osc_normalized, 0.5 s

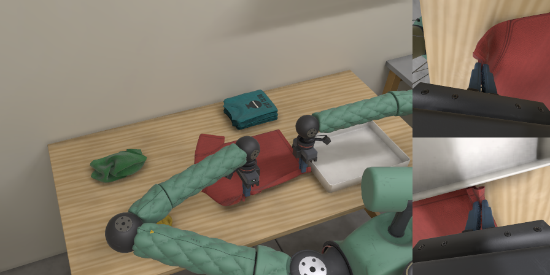R 591 -56 37, -10 0 -99, -99 0 10, 5. L 531 220 74, -10 0 -99, 99 0 -10, 4. Base. Camera -450 739 1389, 68 -25 -68, -35 -94 -1

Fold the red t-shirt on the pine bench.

[0.139, 0.003, 0.093, -0.001, 0.162, 0.001, 0.88, 0.489, 0.010, 0.193, -0.007, 0.168, 0.000, 1.00, 0.000, 0.000, 0.000]
